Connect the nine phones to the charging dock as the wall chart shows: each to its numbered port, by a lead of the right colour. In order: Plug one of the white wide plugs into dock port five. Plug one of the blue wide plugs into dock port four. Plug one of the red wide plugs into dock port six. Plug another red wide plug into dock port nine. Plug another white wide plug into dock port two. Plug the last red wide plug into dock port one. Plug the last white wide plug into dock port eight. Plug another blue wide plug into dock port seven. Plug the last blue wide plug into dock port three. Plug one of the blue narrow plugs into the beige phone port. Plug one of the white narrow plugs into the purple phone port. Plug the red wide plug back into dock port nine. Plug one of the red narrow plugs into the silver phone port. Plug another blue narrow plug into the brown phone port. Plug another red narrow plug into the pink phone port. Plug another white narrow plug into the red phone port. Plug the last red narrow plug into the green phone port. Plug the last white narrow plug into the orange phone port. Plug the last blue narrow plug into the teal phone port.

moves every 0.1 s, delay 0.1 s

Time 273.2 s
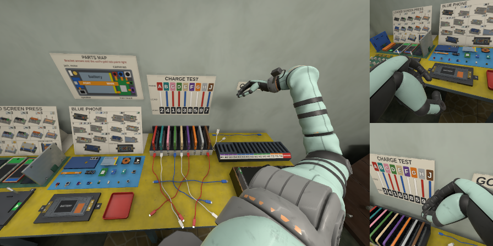C538 R569555381426567499497498600000t513532604i518544605m503545605e613577305 L391612247540582541571500429014t514479590i514442592m505464562e413596145 E457536

R499469486499500510500t500505500
R499475489500500508500t500505499i500496499m500498499
R500486494500500504500t501509497i499493497m500497498
R500495498t500504499i499496499m500498500
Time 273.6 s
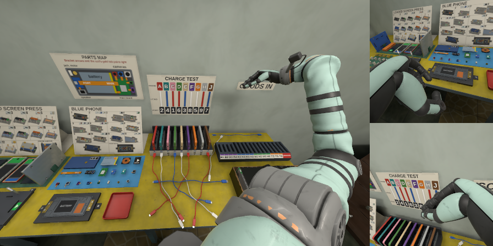C538 R569545377419559499497498600000t513535605i518543606m503542605e614574304 L391612247540582541571500429014t514479590i514442592m505464562e413596145 E457536

Rt501504499m500499500
Rt501505499
Rt501504499i500497499
hold
hold
hold
hold
hold
Rt501503499i500497499
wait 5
Ri499497499
hold
hold
hold
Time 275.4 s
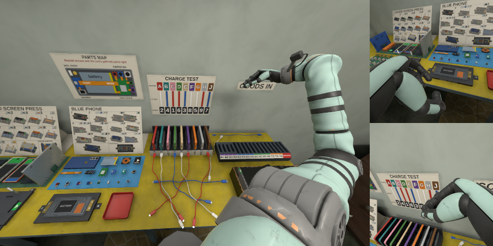C538 R569545377419558499497498600000t512535605i518543606m503542605e614574304 L391612247540582541571500429014t514479590i514442592m505464562e413596145 E457536

hold
Ri500498499
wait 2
Rt500504498i500497499
hold
Rt501504499
Rt501504499i499496499m500499499
